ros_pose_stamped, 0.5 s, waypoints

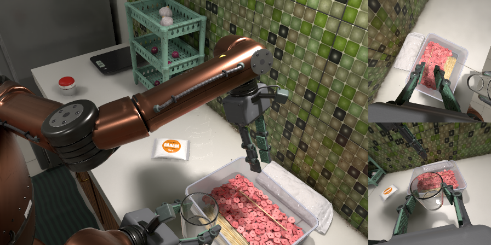R 653 60 162, 50 70 -52, 81 -58 0, 74. L 777 232 192, 34 -20 -92, -55 -83 -2, 30. Camera 694 -318 762, -14 74 -65, 98 19 0
right_pose: {position: {x: 0.6535, y: 0.0604, z: 0.1621}, orientation: {x: -0.775, y: -0.396, z: -0.438, w: 0.226}}
right_gripper: {position: 0.0740}
left_pose: {position: {x: 0.7767, y: 0.2316, z: 0.1920}, orientation: {x: 0.938, y: -0.285, z: 0.194, w: 0.047}}
left_gripper: {position: 0.0298}

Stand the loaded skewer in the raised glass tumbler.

right_pose: {position: {x: 0.6535, y: 0.0587, z: 0.1636}, orientation: {x: -0.775, y: -0.396, z: -0.438, w: 0.226}}
right_gripper: {position: 0.0603}
left_pose: {position: {x: 0.8339, y: 0.1868, z: 0.0856}, orientation: {x: 0.929, y: -0.319, z: 0.180, w: 0.062}}
left_gripper: {position: 0.0222}
